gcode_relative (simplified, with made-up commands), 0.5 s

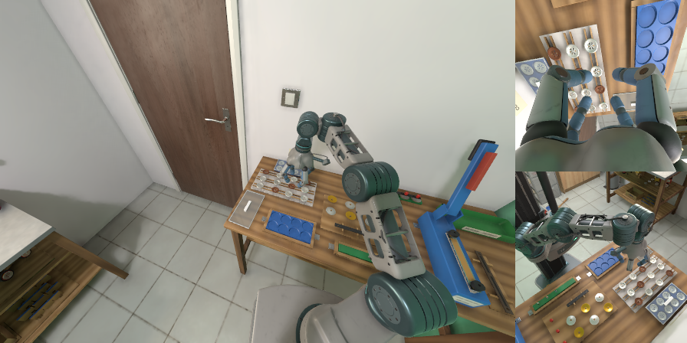R 571 83 163, 0 0 -100, -39 92 0, 54, tips 0 -34 158, 39 0 158, 0 39 158, -39 0 158. Base. Camera 21 175 717, 71 11 -70, 15 -99 0

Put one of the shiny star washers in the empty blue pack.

G91 G1 X25.0 Y73.4 Z-37.5 A-0.1 B0.3 C8.1 S38.1
M100 (thumb) 0.0 0.5 0.1
M100 (index) -4.3 0.0 -0.2
M100 (middle) 0.0 -4.3 -0.1
M100 (ring) 4.3 0.0 -0.1
